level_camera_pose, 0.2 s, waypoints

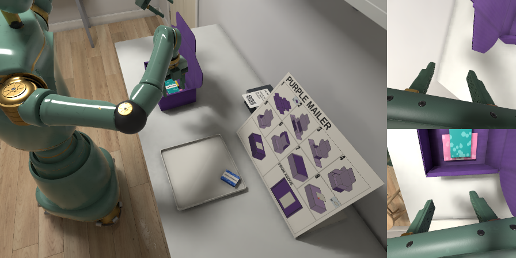R -73 691 731, 4 100 -3, 85 -2 53, 66. L -117 579 1119, 78 63 3, -60 76 -24, 60. Base. Camera 828, 0 79 62, 100 0 0
R482673433504600497585498553066 L471645530578563503440576476060 B500500500

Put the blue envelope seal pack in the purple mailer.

R488673421506600495582498558066
